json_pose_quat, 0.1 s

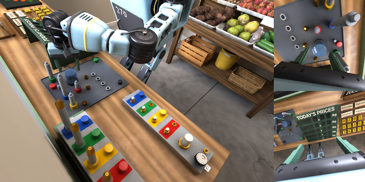R 438 -193 374, 0 0 -100, 0 -100 0, 110. L 542 109 91, 0 0 -100, 89 -46 0, 66. Base. Camera 739 676 575, -53 -43 -73, -72 68 12
{"right": {"position": [0.438, -0.193, 0.374], "rotation": [0.001, -1.000, 0.000, -0.002], "gripper": 0.110}, "left": {"position": [0.542, 0.109, 0.091], "rotation": [0.000, 0.853, 0.522, -0.003], "gripper": 0.066}, "base": [0.000, 0.000, 0.000]}

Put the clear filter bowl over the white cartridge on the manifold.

{"left": {"position": [0.542, 0.109, 0.080]}}
